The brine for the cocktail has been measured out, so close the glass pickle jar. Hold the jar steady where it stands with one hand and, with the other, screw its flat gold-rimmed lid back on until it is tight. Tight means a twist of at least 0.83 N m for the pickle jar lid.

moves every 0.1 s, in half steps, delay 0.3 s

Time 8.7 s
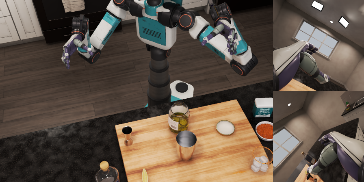C547 R426755535553516417416498446093t515490622i521603619m504605623r487605619l472601598e420824621 L564714499438517423431534564093t515510622i521397619m504395623r487394619l472399598e613789552

hold
Rt500498500i500502499
Rt500491498i500510495m500506497r500503499
Rt499482493i500519488m500514492r500507496l499506496
Rt500478487i500521485m500521486r500519487l499511492
Rt501481485i500517485m500520484r500521485l498517485
Rt499490490i500510489m500512489r500517487l498516484
Rt500496494m500507492r500507493
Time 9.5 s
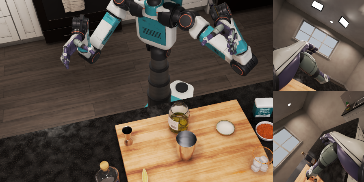C547 R426755535553516417416498446093t514474616i521620609m504618616r487613615l471607595e420824621 L564714499438517423431534564093t515510622i521397619m504395623r487394619l472399598e613789552

Rm500503497r500505494
Rm500502498l499503496
Rl499502497 L504512499504502495500
L510534497511502487500
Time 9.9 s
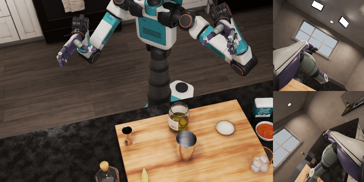C547 R426755535553516416416498446093t515463605i521630599m504631603r487630602l469622580e420824621 L564714499438517423431534564093t515510622i521397619m504395623r487394619l472399598e613789552

L515558493520504479500
L520576490526506473500
R501498503 L524586487530508468500
L524590487531508466500
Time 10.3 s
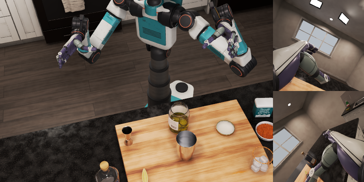C547 R426755535553516417416498446093t515463605i521630599m504632603r487632599l468624577e420824621 L567724498439532428436535569093t515510622i521397619m504395623r487394619l472398598e612793552

L522590486530508468500
L522590486530506468500
L522590486531506466500
L522590486531508466500
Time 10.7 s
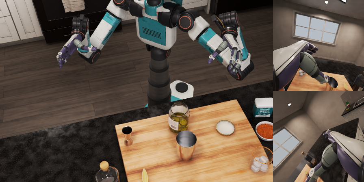C547 R426755535553516417416498446093t515463605i521630599m504632603r487632599l468624577e420824621 L572745495446561442449531580093t515510622i521397619m504395623r487394619l472398598e611801555

L522590486531508466500e521506526
L522592486531506466500e533492534
L522590486530506468500e529492531
L520590486530506468500
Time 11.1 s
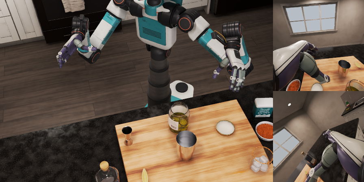C547 R426755535553516417416498446093t515463605i521630599m504632603r487632599l468624577e420824621 L577766493463584462461523589093t515510622i521397619m504395623r487394619l472398598e614804560

L517594487529506470500
L517596487526506473500
L514596490521506476500
L511596491517504481500
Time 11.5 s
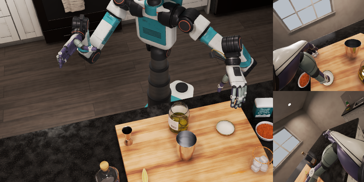C547 R426755535553516417416498446093t515463605i521630599m504632603r487632599l468624577e420824621 L582785491480596481469512594093t515510622i521397619m504395623r487394619l472398598e618804565

L508590494513504486500
L506580496510502489500e505520523
L505566498507502492500e504514520
L505550498504502493500
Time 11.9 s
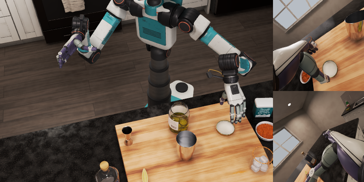C547 R426755535553516417416498446093t515463605i521630599m504632603r487632599l468624577e420824621 L585806489495600496474503596093t515510622i521397619m504395623r487394619l472398598e619808570

L503530499
hold
hold
hold
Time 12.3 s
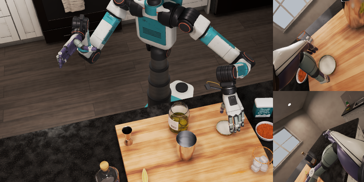C547 R426755535553516417416498446093t515463605i521630599m504632603r487632599l468624577e420824622 L586818489500600500475500597093t515510622i521397619m504395623r487394619l472398598e619811573

hold
hold
L499496502
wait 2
L500502500
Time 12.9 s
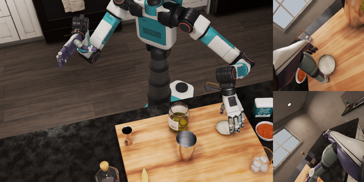C547 R426755535553516417416498446093t515463605i521630599m504632603r487632599l468624577e420824622 L586817489500600500475500597093t515510622i521397619m504395623r487394619l472398598e619811573

L500512500
L499524502
L499532502
L501534503
L502530501
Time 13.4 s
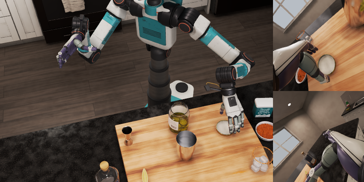C547 R426755535553516417416498446093t515463605i521630599m504632603r487632599l468624577e420824622 L586819489500600500475500597093t515510622i521397619m504395623r487394619l472398598e619812574

L500526500
L500518500
L499512502
hold
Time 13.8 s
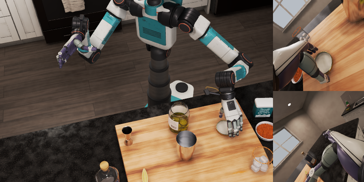C547 R426755535553516417416498446093t515463605i521630599m504632603r487632599l468624577e420824622 L586826489500600500475500597093t515510622i521397619m504395623r487394619l472398598e618816577

hold
Lt500498500i500501501m500502500r500502500l500501501
Lt500495500i500504501m500505500r500505500l500503502
Lr500505500
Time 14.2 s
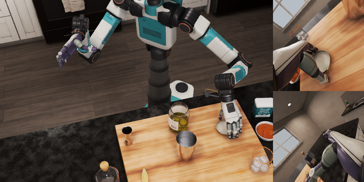C547 R426755535553516417416498446093t515463605i521630599m504632603r487632599l468624577e420824622 L586829489500600500475500597093t515510622i521397619m504395623r487395619l472399598e618817578

Lt500495500i500503501m500505500r500505500l500503502
Lt500495500m500505500r500505500l500503502
Lt500495500m500505500r500505500l500504502
Lt500495500i500502501m500505500r500504500
Lt500495500i500504501m500505500r500504500l501504502
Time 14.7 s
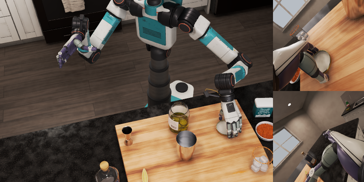C547 R426755535553516417416498446093t515463605i521630599m504632603r487632599l468624577e420824622 L586828489500600500475500597090t515505622i521401620m504401623r488402620l472403601e618816577

Lt500495500i500504501m500505500r500504500l501504502
Lt500495500i500504501m500505500r500504500
Lt499500500m500500501r500504500l500504502
Lt500499500i500498499r500501500l500501501
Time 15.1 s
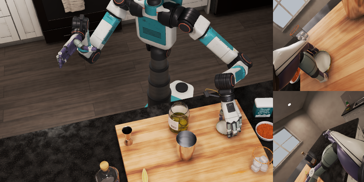C547 R426755535553516417416498446093t515463605i521630599m504632603r487632599l468624577e420824622 L586828489500600500475500597082t515502622i521404621m504406623r488407620l472407603e618816577

Lt500493501i500501500m500502500
Lt500487501i500503501m500504500
Lt500482500i500506501m500506499
Li500506501l500499500
Lt501481500i500508502m500509500r500503500l500502501
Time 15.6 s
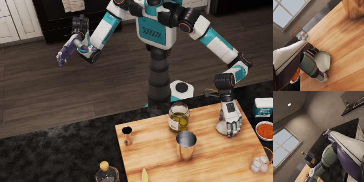C547 R426755535553516417416498446093t515463605i521630599m504632603r487632599l468624577e420824622 L586828489500600500475500597081t515501622i521404621m504406623r488409620l472410604e618816577

Lt501481499i499510502m500510500r500504500l500503501
Lr500504500
R503500499503500499500t500501501i500498502m500498502r500498502l501499502 L500500500
R513500498510500495500t500505503i500495505m500495505r500495505l502496506 L500480500
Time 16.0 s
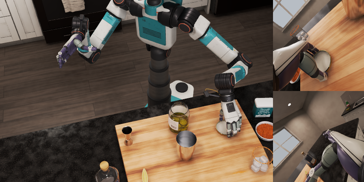C547 R426755535553516417416498446093t515463605i521630599m504632603r487632599l468624577e420824622 L586828489500600500475500597078t515499622i521405622m504407623r488412620l472411604e618816577

R530502498520502490500t500508506i500492508m500492508r500492508l502493508 L497456501500500500500
R546502497531502485500t500509508i500490509m500490509r500490509l503492510 L483432507501504504500
R556504496538502481500t500512509i500489509m500489509r500489509l502491509e492442451 L470420513502508507500
R561506496541502480500t500511506i500489508m500488508r500489508l501493507e476428458 L461416516501510509500e505460466
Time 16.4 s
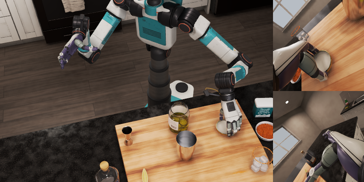C547 R431756535553522418415509447093t515469609i521624605m504626609r487626605l470619583e420822618 L585822489499600500475500597078t516499622i521406622m503407623r488413620l472413605e618815575

R560508497543504479500t500510506i500489508m500488508r500489508l501492507e474420464 L453418520500512513500e507456468
R558506497543504479500t500507503i500489507m500489507r500489507l500491507e481418464 L448422522500514513500e513444475
R558504497543502481500t500505502i500489506m500489505r500488505l500490507e491420465 L443430525501514515500e512442477
R559506495543502481500t500503501i500489505m500489503r500488503l500491506e494422468 L436440527502516518500t499481499
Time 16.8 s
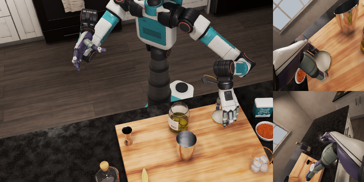C547 R442758534556536425417534455093t515480617i521613614m504613618r487615614l471611592e417807609 L577806493493600501482498598078t516499622i521406622m503407623r488413620l472413605e619806568

R560508493543502479500t500504502i500489504m500489501r500488501l501492505e489416477 L431448529502518518500
R560508493543502479500t500506503i500491503m500489500r500490500l501494503e489416483 L424458531502518520500
R556506496543502479500t500509502i500491502m500489500r500490500l500494503e500422483 L419468533501520522500
R558506497541502478500t500510501i500491502m500489500r500490500l500493503e512434479 L418478535501520522500
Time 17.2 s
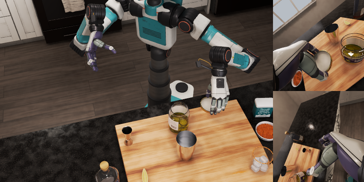C547 R457760533561550439425561475093t515487621i521597621m504598623r487598620l472598600e414790602 L561791499480598504496496600078t515499622i521406622m503407623r488413620l472413605e620796563

R561508494541502478500t500510500i500489501m500489500r500489500l500494503e521444476 L416482535503520522500
R561510494541502478500t500509500i500489501m500489500r500489500l500493503e528452474 L415484532502522524500
R562512492541502480500t500509500i500489500m500489500r500489500l500492503e529454476 L415486532500522523500e487498483
R572524487536502483500t500510500i500490500m500488500r500489500l500490503e529458478 L414490534500522523500e483504481
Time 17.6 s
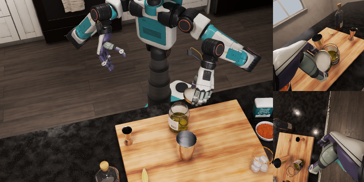C547 R469762532568557453435575496074t515497622i521587623m504586623r487587620l472591603e417775597 L544787506468594508510495599078t515499622i521406622m503407623r488413620l472413605e620791560

R579534479529502484500t500511500i500492500m500492500r500489500l501490502e530462481 L414492534502522524500e483502481
R574540477516500491500t500511500i500495500m500494500r500495500l501489502e524470485 L422496530501518522500e482504483
R562540479506500496500t500511500i500494500m500496500r500496500l500495501e518476491 L431498527500516519500e479512482
R548534485t500511500i500496500l500497500e513480494 L446498522501514515500e478518484
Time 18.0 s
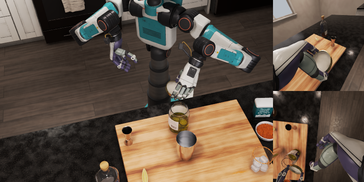C547 R487769529575558469446582521047t515511622i521574623m504572623r487572620l472579607e423765592 L523784515454587517529497596078t515499622i521406622m503407623r488413620l472413605e617789556

R532524488t500510500l500497500e508484496 L461498516501510511500e481518487
R517512493t500503499i500497500m500498500e505490498 L478498509
Rt501512496i500492498m500496498 L492500504501502503500
Rt500502500i500500499m500501500 Lt499481499i500509501m502510499r500502500
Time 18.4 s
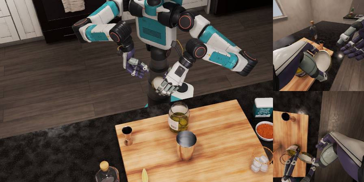C547 R496775526576557469447582522032t515522623i521569623m504569623r487570620l473574607e426761591 L513784519448583521537500593078t515499622i521406622m503407623r488413620l472413605e613791553

Ri500502500m500502500
R500500500i500505501
R505508498499500497500
R514514496499500496500e500500500
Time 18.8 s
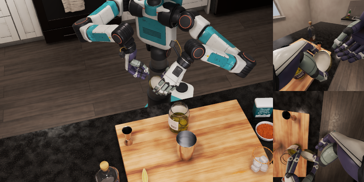C547 R497776525576557469447582522027t515526622i521568623m504569623r487569620l473572608e427760591 L512784519447582522538499593078t515499622i521406622m504406623r488413620l472413605e612792552

R523520493499500496500e503494499
R527522490e508498496
R527522488499500497500e513504492
R525516490e513506492
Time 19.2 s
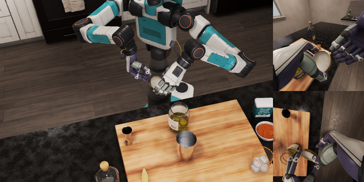C547 R501780524578555469449584521029t515526622i521569623m504569623r487569620l473572608e427760591 L512784519447582522538500593078t515499622i521406621m505406623r488413620l472413605e612792552

R519514494
R514510496
hold
R502500501
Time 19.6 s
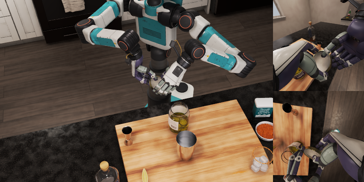C547 R505783522578554469450584521029t515526622i521569623m504569623r487569620l473572608e430762589 L512784519447582522538500593078t515499622i521406621m505406623r488413620l472413605e612793552

hold
Lt501481499i499509502m500510500
Rt500503500i500497500m500498500r500498500l500497500
Rt500506500i500494500m500495500r500494500l500494500
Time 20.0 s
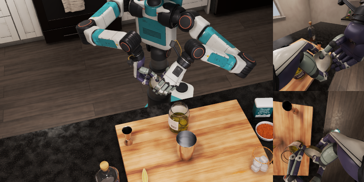C547 R506783522578554469450584521029t515526622i521569623m504569623r487569620l473572608e431762588 L512784519447582522538500593078t515499622i521406621m504406623r488413620l472413605e612792552

Rt500506500i500494500l500494500
Rt500506500i500494499m500495500r500494500l500495500
Rt500505500i500494499m500495500r500494500l500496500
Rt500505500m500495500r500494500l500496500
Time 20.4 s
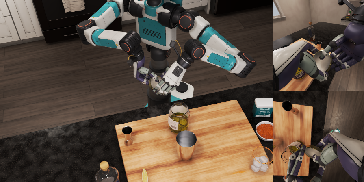C547 R506783522578554469450584521020t515530622i521564623m504565623r487565620l472567608e431762588 L512784519447582522538500593078t516499622i521405622m504406623r487413619l472413605e612792552

Rt500505500i500498500m500495500r500494500l500496500
Rt500505500i500498500m500495500r500494500l500496500
Rt500505500i500496499m500495500r500494500l500496500
Rt500505500i500495499m500495500l500496500
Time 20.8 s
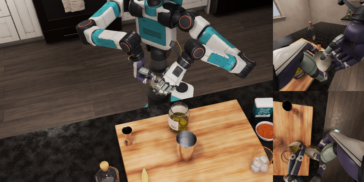C547 R506783522578554469450584521008t515536622i521559622m504560623r487558620l472562608e431762588 L512784519447582522538499593078t516499622i521405622m504406623r487413619l472413605e612792552

Rt500505500i500496499m500495500r500499499l500496499
Rt500500499i500496499m500499500l500495499
Rt501515493i499494498m500496498r501496498l500495499
Rt504528484i499488495m501492495
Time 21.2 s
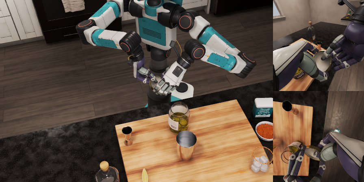C547 R506783522578554469450584521000t515539623i521555621m504555623r487554620l472557607e430762588 L512784519447582522538499593078t515499622i521405622m504406623r487413619l472413605e612792552

Rt506537476i499482492m501489494r501495498
Rt506536477i499482492r501494498 Lt499486500i500507501m501508500
Rt505534478 Lt500495500i500502500m500503500r500501500
Rt506534479m501489494 L500498500t500501500i500499500m500499500r500499500
